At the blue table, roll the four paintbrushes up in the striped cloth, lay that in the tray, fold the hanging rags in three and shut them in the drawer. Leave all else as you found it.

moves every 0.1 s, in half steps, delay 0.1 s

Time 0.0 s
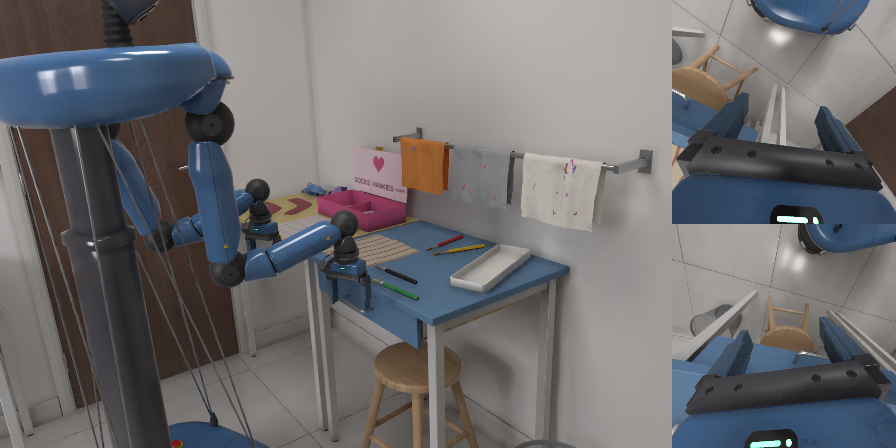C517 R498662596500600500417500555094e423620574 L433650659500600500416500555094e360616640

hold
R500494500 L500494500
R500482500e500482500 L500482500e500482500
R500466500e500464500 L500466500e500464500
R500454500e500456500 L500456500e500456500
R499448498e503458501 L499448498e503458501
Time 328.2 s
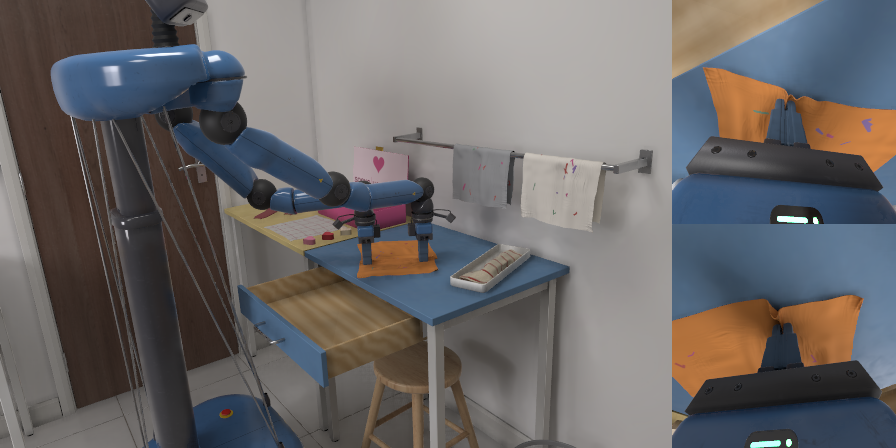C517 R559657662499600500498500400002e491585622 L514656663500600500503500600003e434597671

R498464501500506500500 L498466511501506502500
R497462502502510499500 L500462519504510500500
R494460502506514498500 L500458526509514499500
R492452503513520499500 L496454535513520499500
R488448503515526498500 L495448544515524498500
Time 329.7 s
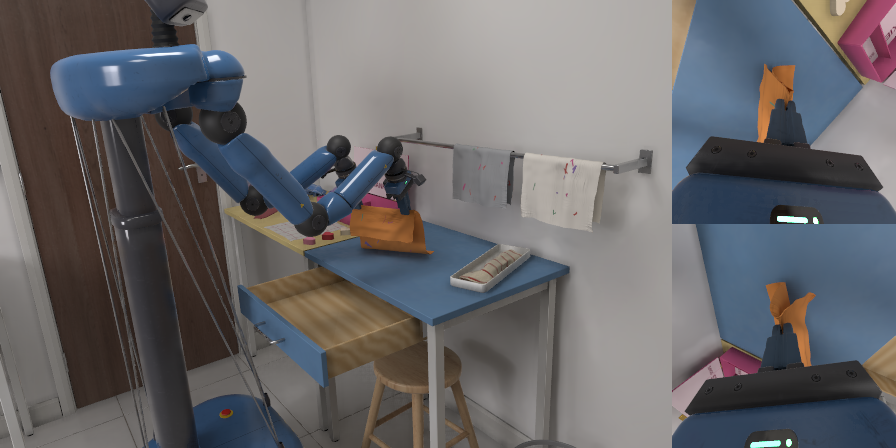C517 R546618668523592532446540425002e474604613 L510617695524592532554460574003e426603677

R463456516513522487500 L489454542515522486500
R463458516513522487500 L488458541513522487500
R463462516513520487500 L484462538511520488500
R463466516511518488500 L485466536511518488500
R466470517508516490500 L484470531510514489500
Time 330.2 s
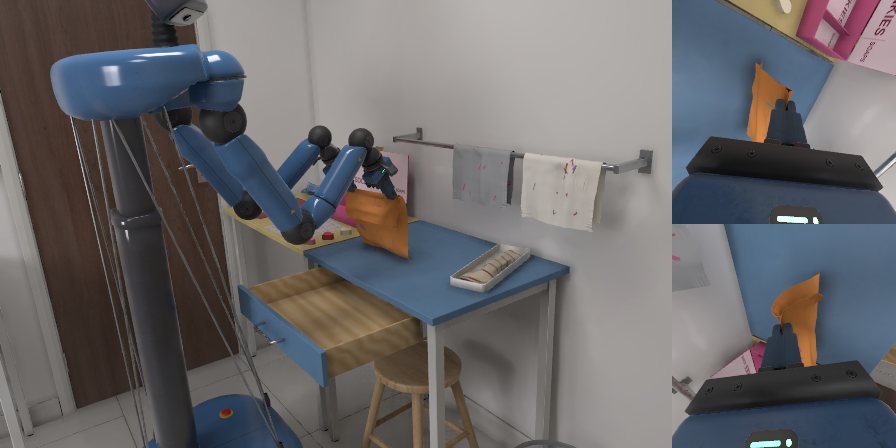C517 R535605673543582538438557446002e462609613 L505604708543582537562443554003e419608681

R467476516506514491500 L485474528508514490500
R468478513506514491500 L484478527506514491500
R468480513505512492500 L483482525505512492500
R470484512503510493500 L483484522506510494500
R473488513503510493500 L486488519504508495500
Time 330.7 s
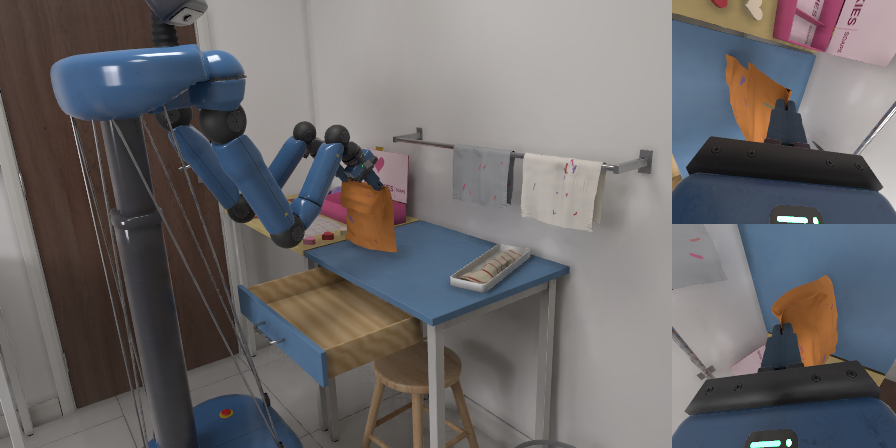C517 R526598677554576536436565458002e456611615 L501598715555576535563435542003e413611685

R484494508 L492492510
L498496504502502499500
hold
L500500500500500500500
hold
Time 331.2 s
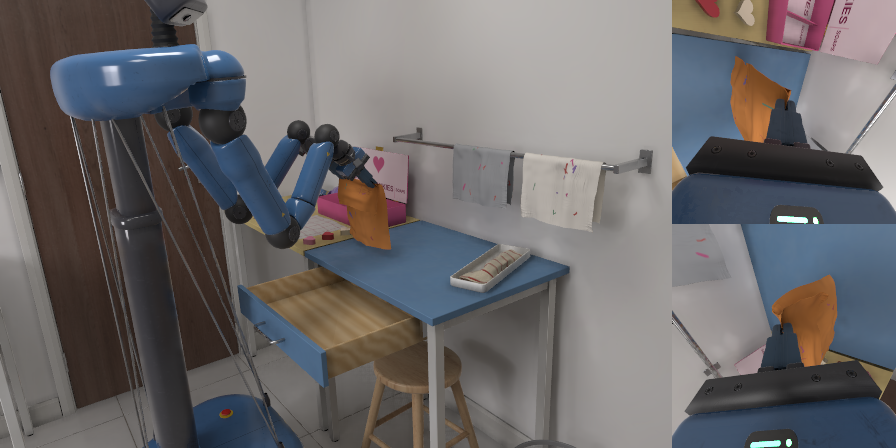C517 R523597678557575535436567461002e454612616 L499597717557574535563433538003e412611685

hold
B497500500
B487500500
L499498498 B475500500
B470500500
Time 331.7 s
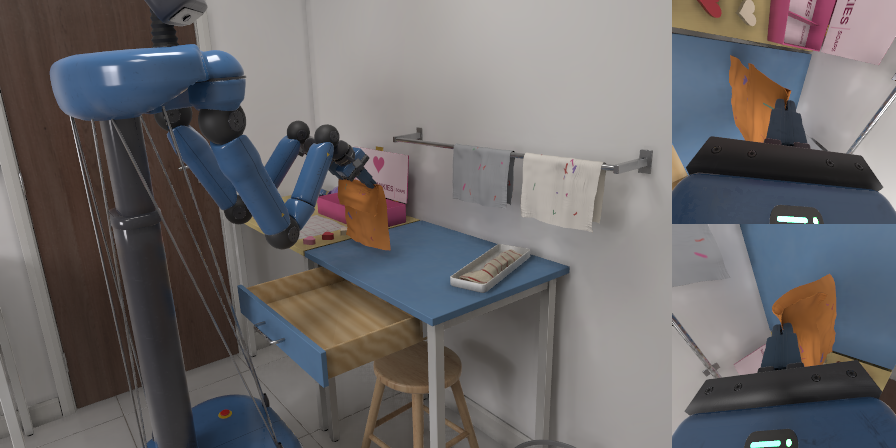C517 R521598677556575535436566461002e450611613 L497598716557575534564434539003e407611683

B477500500
B491498500
B500491500
B502480500
R514508500 B500468500
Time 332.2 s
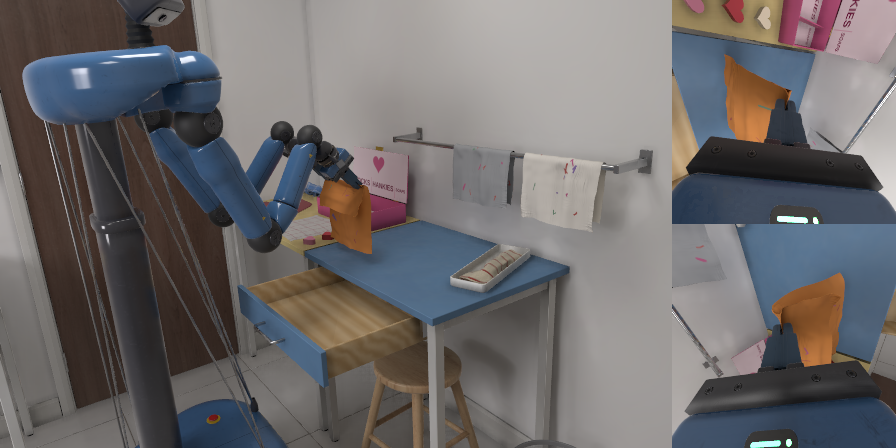C517 R513597671557574535437567461002e446612606 L490596710558574535563433539003e404611676

B498458500
B495452500
B494448500
B495447500
B496450500
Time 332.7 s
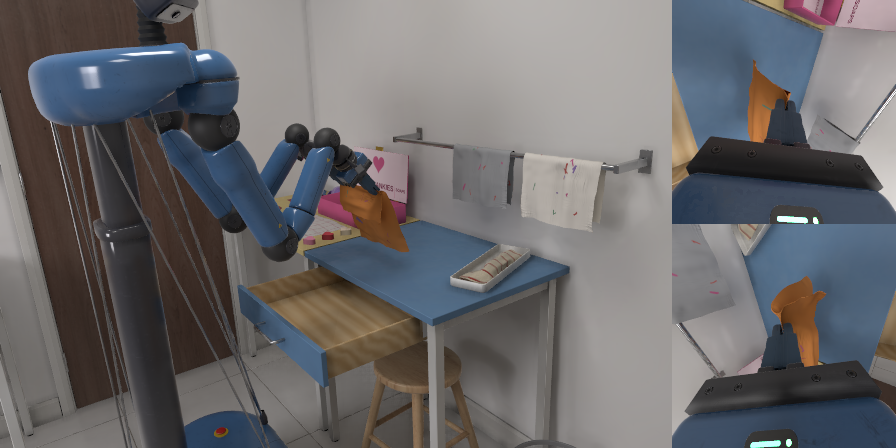C517 R525597647557574535437567461002e459612582 L502596686557574535563433538003e417611652

B497455500
B498462499
B498471500
B498482500
B499492500
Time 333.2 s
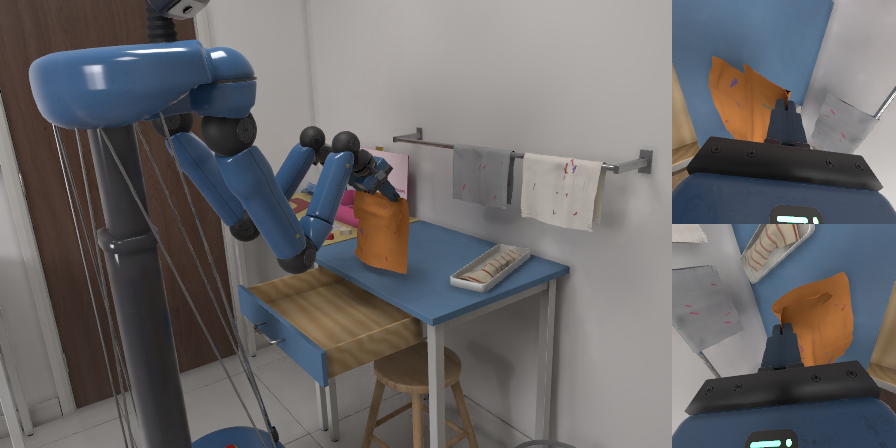C517 R536597627556575535436567461002e468612565 L513597666557574535564433538003e426611635

hold
hold
hold
hold
hold
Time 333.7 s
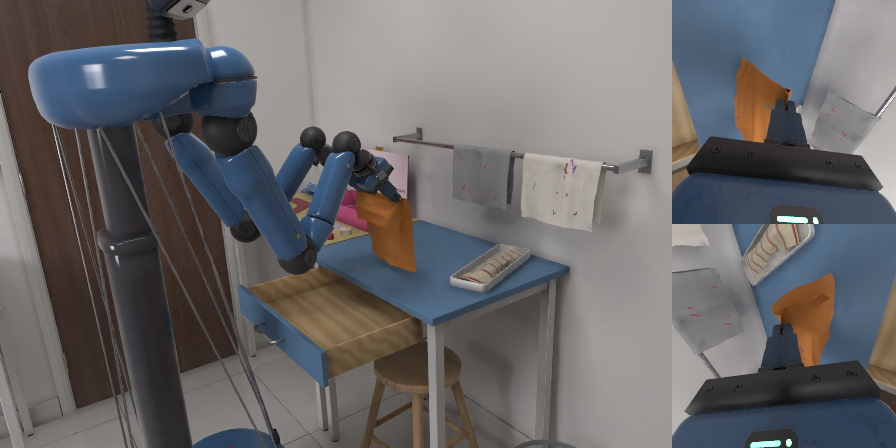C517 R536597628557575535436567461002e468611565 L513597667557574535563433539003e426611635

hold
hold
hold
hold
hold
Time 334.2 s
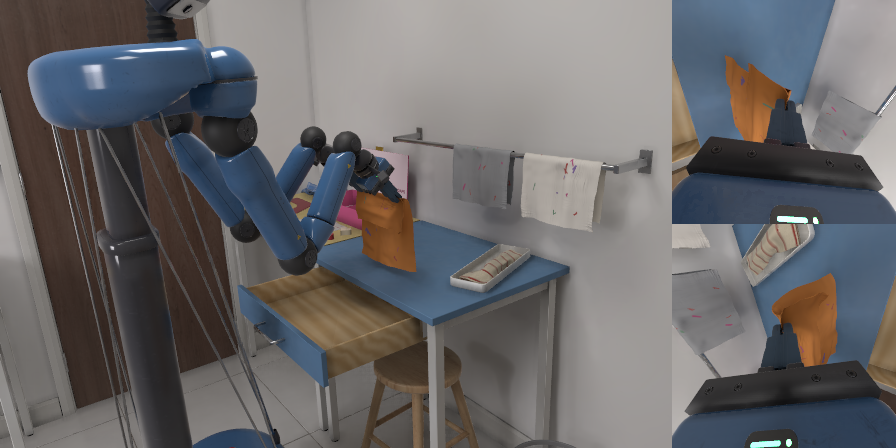C517 R536597627557575535436567461002e468612565 L513597666557574535563433539003e426611634

hold
hold
hold
hold
hold
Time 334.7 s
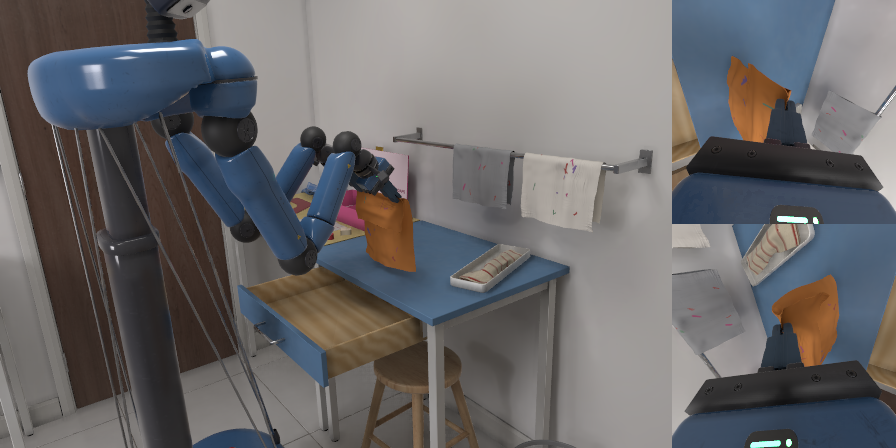C517 R536597627557575535436567461002e468612565 L513597666557574535563433539003e426611635

hold
hold
hold
hold
hold
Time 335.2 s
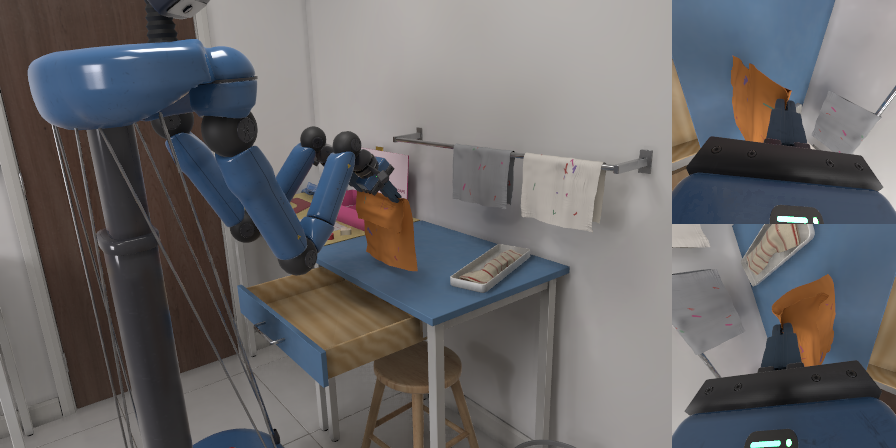C517 R536597627557575535436567461002e468612565 L513597666557574535563433539003e426611635

hold
hold
hold
hold
hold
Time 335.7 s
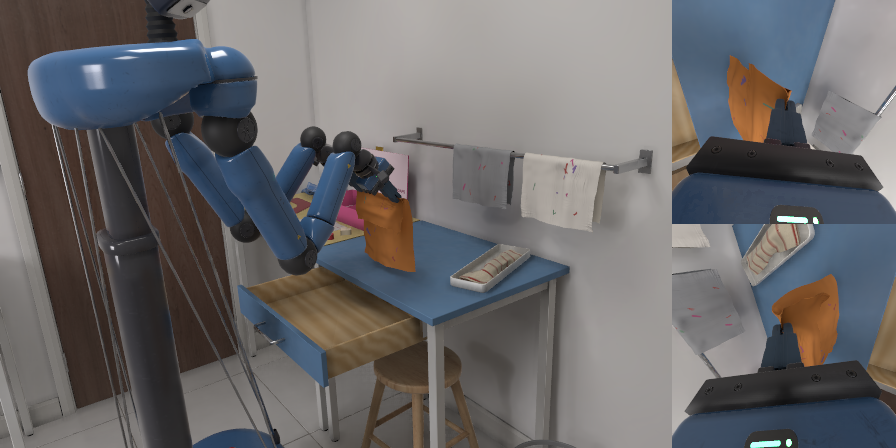C517 R536597627557575535436567461002e468612565 L513597666557574535563433539003e426611635

hold
hold
hold
hold
hold
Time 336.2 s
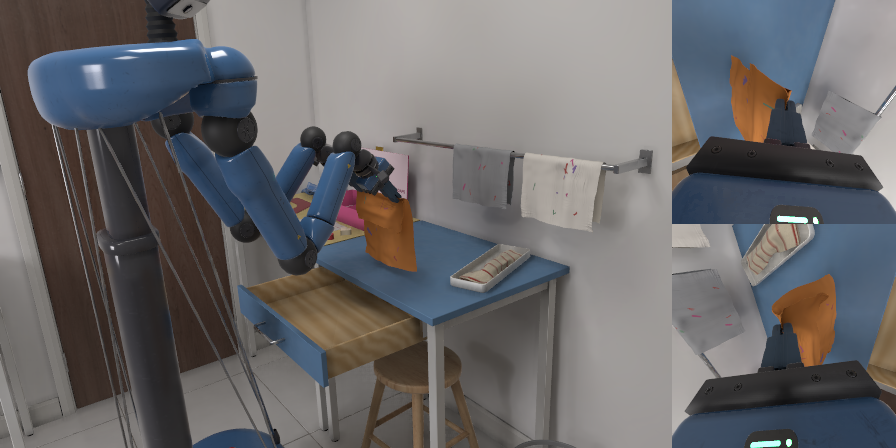C517 R536597627557575535436567461002e468612565 L513597666557574535563433539003e426611635

hold
hold
hold
hold
R474504486 L474504486
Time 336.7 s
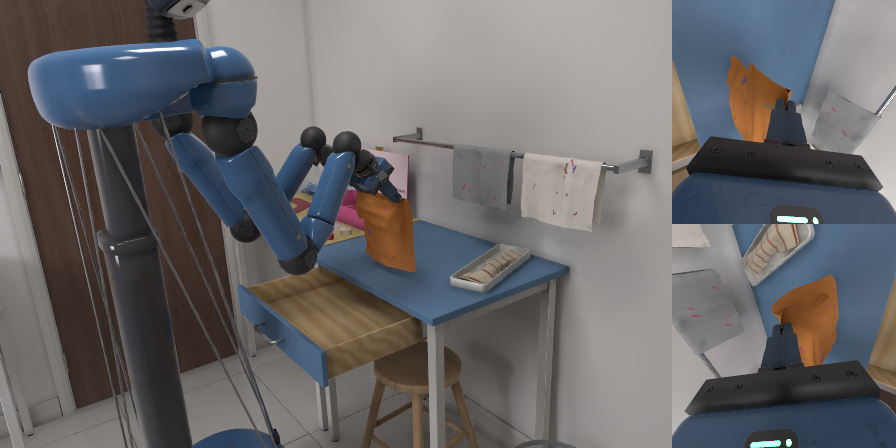C517 R536597627557575535436567461002e468612565 L513597666557574535563433539003e426611635

R449508471 L449510471
R439510467498500501500 L438512466499500503500
R441512466 L440512465498500504500
R445514469498502504500 L444516467498500504500
R449518471 L449520471498500504500
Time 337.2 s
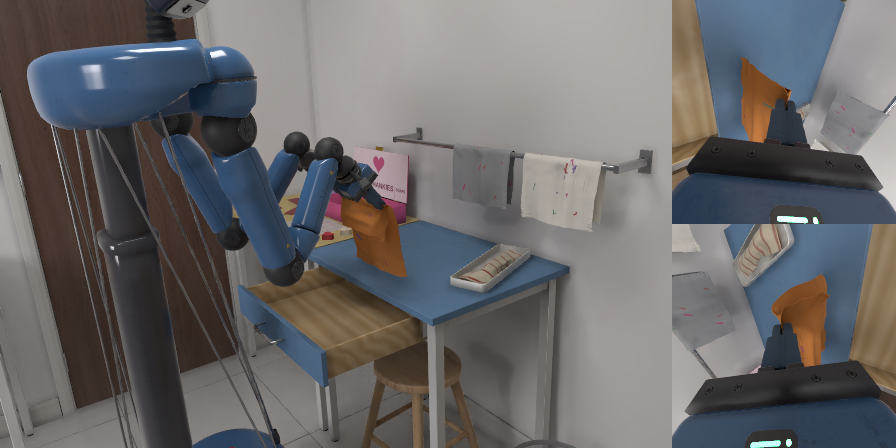C517 R523600619556575534436566461002e460616558 L499600658556575534564434539003e416615631

R450520473498500504500 L450520473498500504500
R450520473496500505500 L449520471498500504500
R450520470496500505500 L450522470497500507500
R450524470497500507500 L451524472497500507500
R451530472496500509500 L451528472495500508500
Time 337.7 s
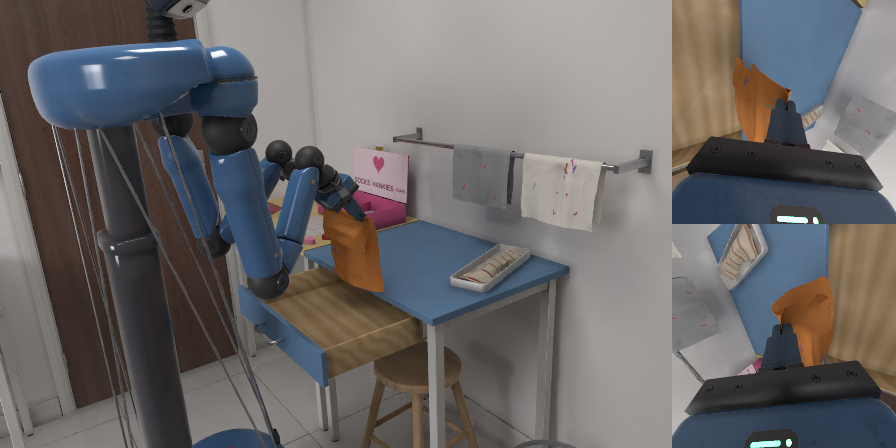C517 R507606610552579532433561459002e449620546 L484606649553579532567438541003e400620627

R452532473494500509500 L451532472495500510500
R452534473494500509500 L454534472495500510500
R455536474493500511500 L455536474493500511500
R458536475493500511500 L456536476493500511500
R461536475495500510500 L460536478495500510500
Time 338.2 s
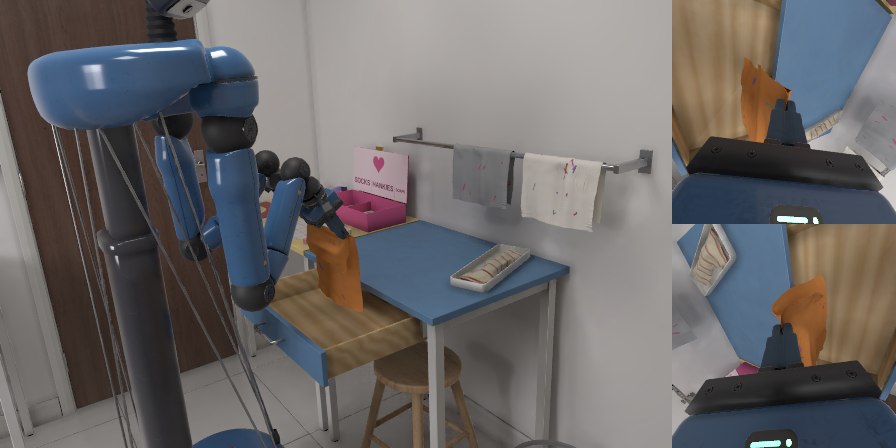C517 R495616603545585527427552455002e443621535 L471616641544585527573448545003e387621626

R466534479496500509500 L466536479495500508500
R470532483495500508500 L469534482495500508500
R474532486495500508500 L473530484495502508500
R477530486497500507500 L478528488496500505500
R481528488498500504500 L482528490498500504500
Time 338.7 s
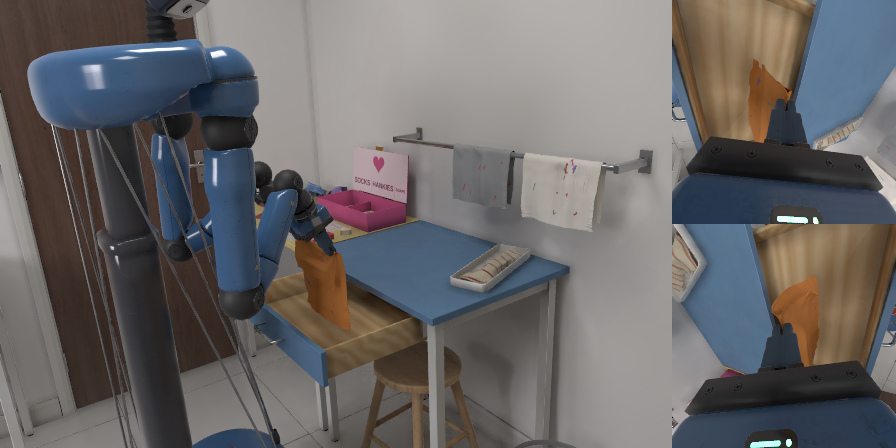C517 R487625598539589523424545454002e438620525 L463625636539589524576454546003e376620627

R487526494 L489526493498500504500
R499524498499500503500 L499524498
R509520504 L508520505
R518518510 L516518511
R521516515 L523518514
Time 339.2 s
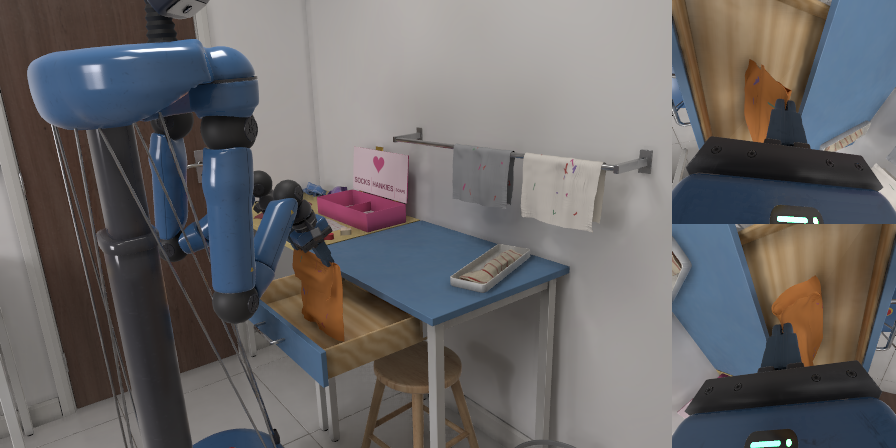C517 R487632598537590523423543453002e437620522 L464632636537590523577456547003e373620627

R523516514 L523516514
R525514513501500497500 L523514514
R526512514 L526512514501500497500
R526512514 L526512514
R526514514 L526514514502500499500
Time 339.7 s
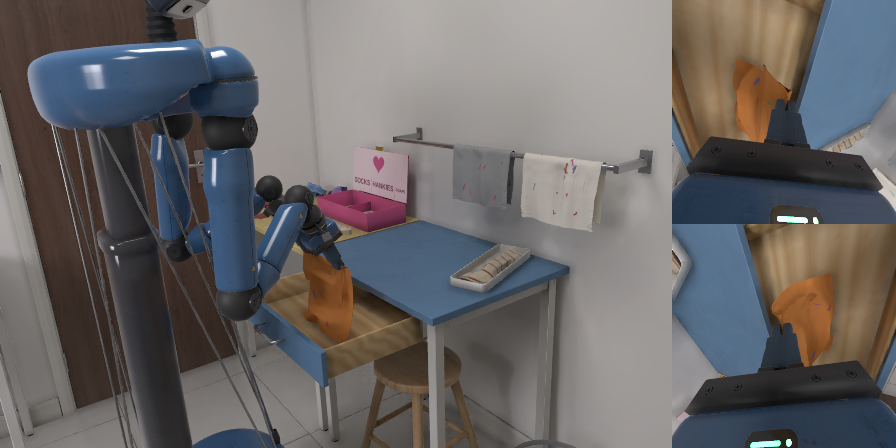C517 R493636602538590523423544453002e438620525 L470636640538590523576455547003e376620626

R527516516501500497500 L527516516
R526518514 L526518514502500499500
R523518514502500499500 L523518514
R520520513 L522520512
R522524512 L522522512
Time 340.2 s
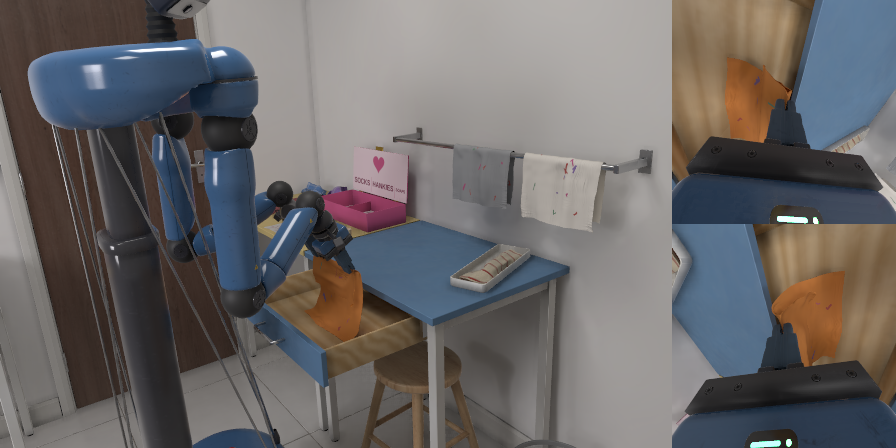C517 R501641606539589524424545454002e440620530 L477641645539589524576454547003e381621626

R523526514 L522524512501502497500
R523526514501500497500 L522528512
R522526512 L520528513
R521528510 L520528513
R521532510 L522532512
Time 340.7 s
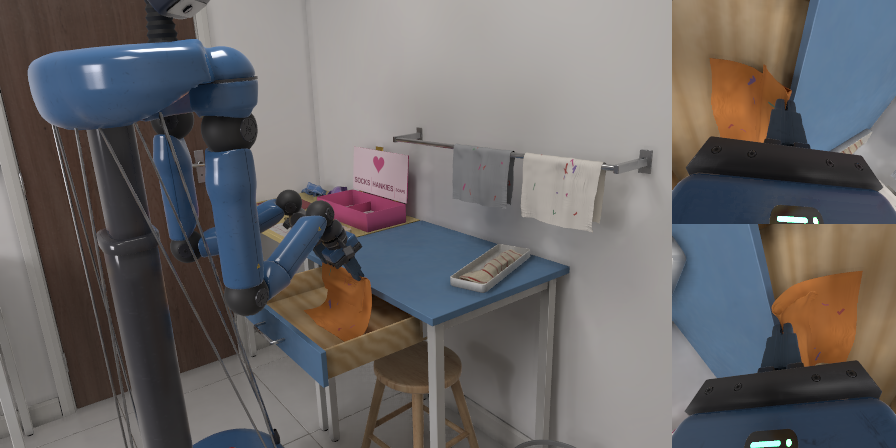C517 R506648610540589524424546454002e441621532 L483648648540589524576453546003e383621626

R519534512 L522534512
R519534512 L519534512
R519532512502500499500 L516532511
R511520507 L510520505
hold
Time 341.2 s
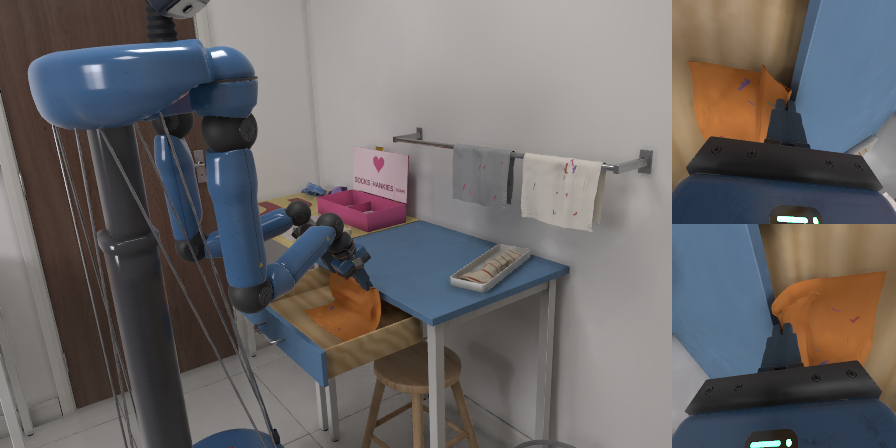C517 R512658613540588524425547454002e443621535 L488658652540588524576453546003e387621626

hold
hold
hold
hold
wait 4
R499508498 L498508501502498499500
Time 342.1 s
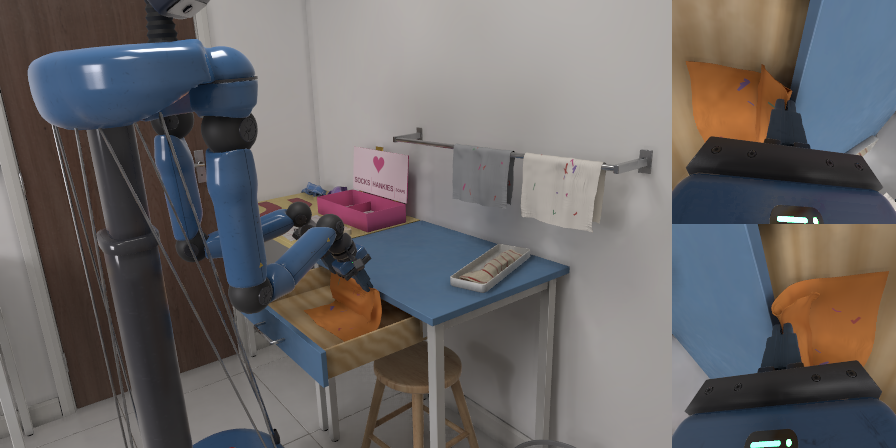C517 R512658613540588524425547454002e443621534 L488658651540588524576453546003e387621626

R499516498 L497514499
R496518498501502497500 L496516498502500496500
R493516497 L496516498
R491516494501500497500 L492516495501500497500
R487516491 L489516493501500497500
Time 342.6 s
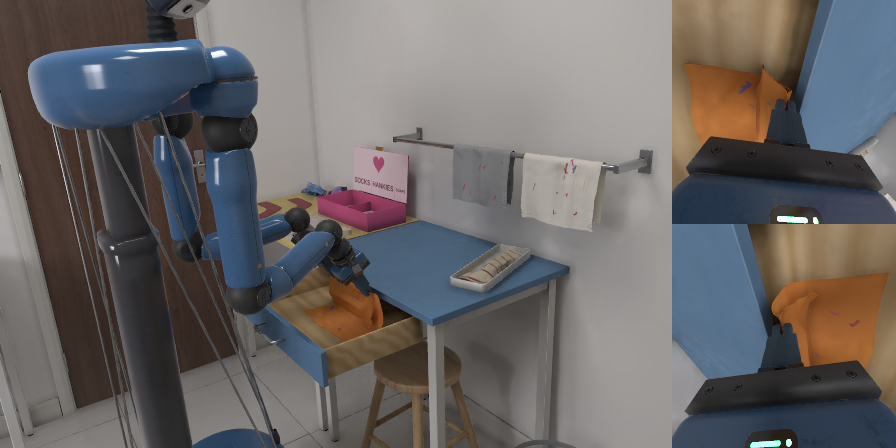C517 R511662612542588524425548455002e441621532 L487662651542587526574451546003e384621626

R484514489503500498500 L482516490503500498500
R481514488503500498500 L480514487
R478516488501500497500 L478514488501500497500
R478514488501500497500 L479514490
R480516487502500496500 L478518488501500497500
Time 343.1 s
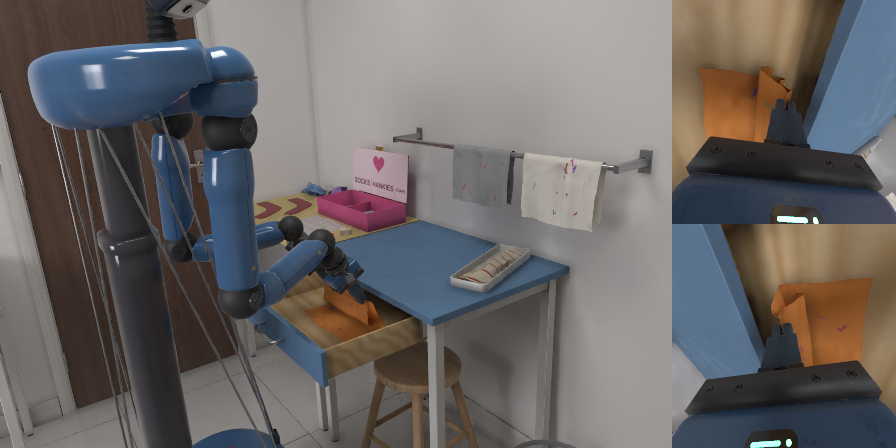C517 R506666610543586526426551455002e438620527 L483666648544586527573449545003e378620625

R482518490 L481518488502500496500
R482520490502500499500 L482518490
R484520489502500499500 L484520489502500499500
R484520489501500497500 L484522489
R482520490501500497500 L483520492501500497500
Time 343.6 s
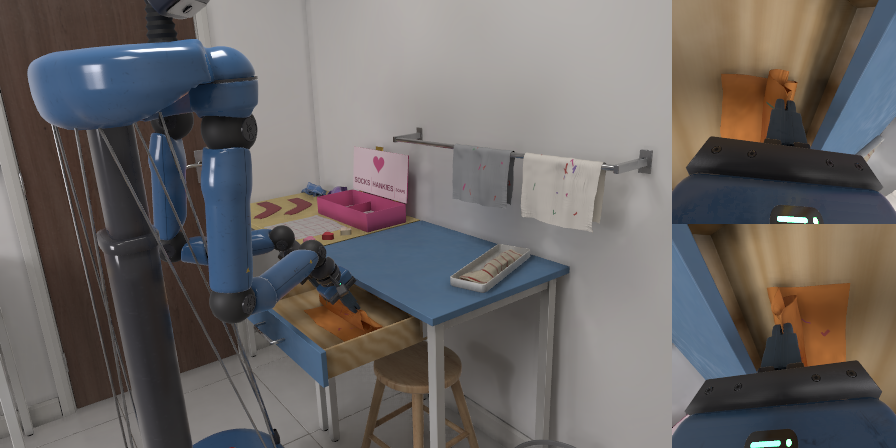C517 R501671606545585527427553456002e435619521 L478671645545585528572447544003e371619626

R482520490 L482518490
R482520490 L482520490
R482520490 L482520490
R484520489 L482520490
R484518489 L484518489
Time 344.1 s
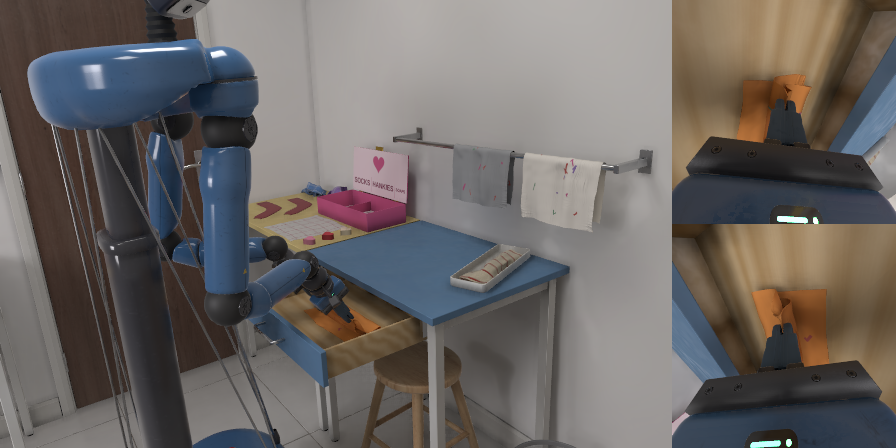C517 R496677603546584528428554456002e433618516 L473677642546584529571446544003e366618626

R482518490 L484518489
R482518490 L482518490
R485518491 L483518492
R491510494 L490510495
hold
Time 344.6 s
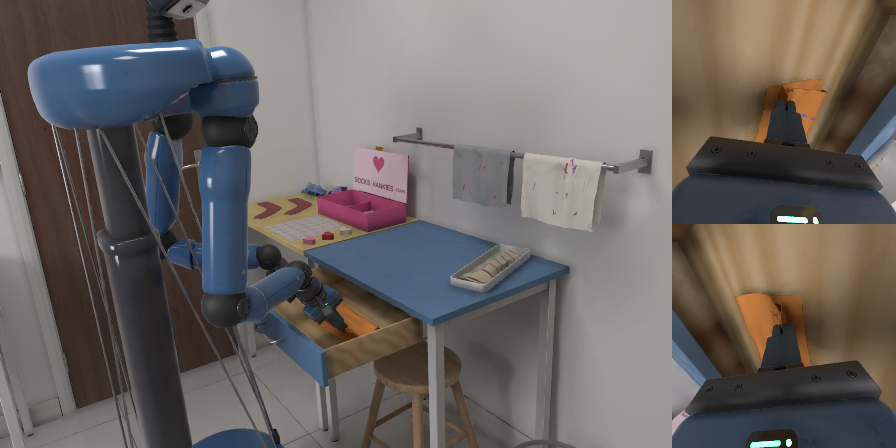C517 R491682600546584528428554456002e433617512 L468682639546584529571446544003e362617628

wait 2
R500500500
R500500500502500499510 L500500500502500499510
R499498498 L499498498502502499500
R497496499500500500522 L499496498500502500522
R497494499 L499496498
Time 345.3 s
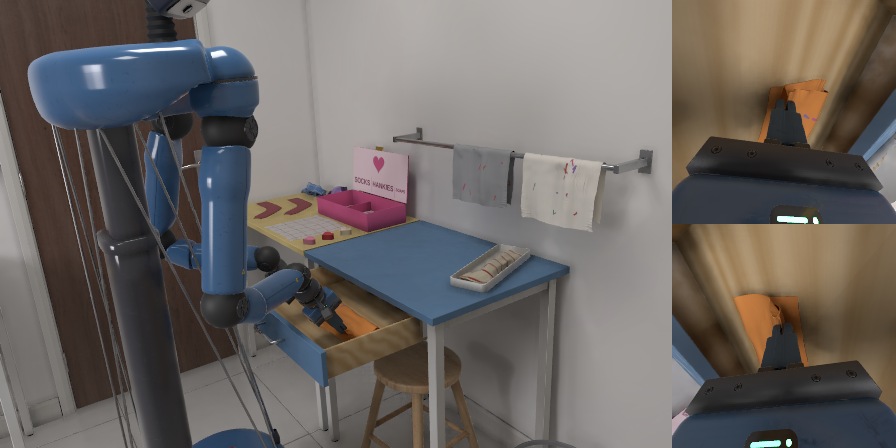C517 R491682600547584528428555457008e433617512 L468682639547583529571445543003e362617628

R499496498502500499500 L499496498
hold
hold
hold
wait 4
R490494495498500504500 L490496495498500504500
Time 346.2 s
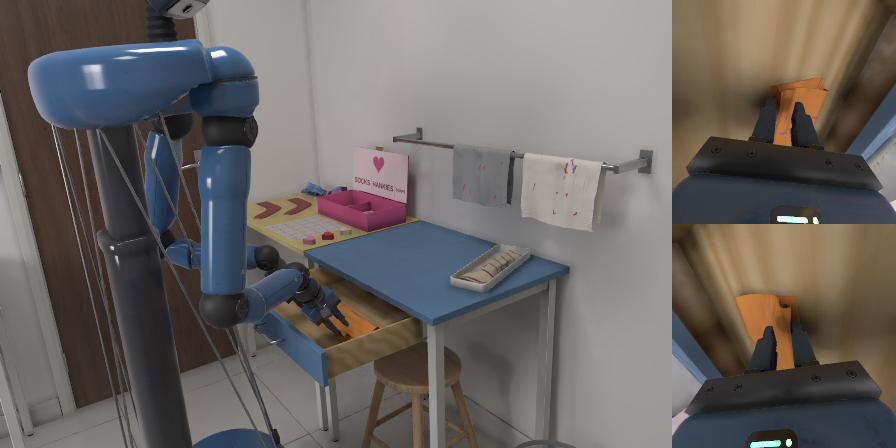C517 R491682600547583529429555457024e433617511 L468682639547584528572445543025e362617628

R480490491495500508504 L481492488495500508504
R479486490494500509500 L478488488495500508500
R481484488494500506506 L479484490497500507506
R485482491496500505500 L482482490497500507500
R486480492497500507500 L485480491497500507507
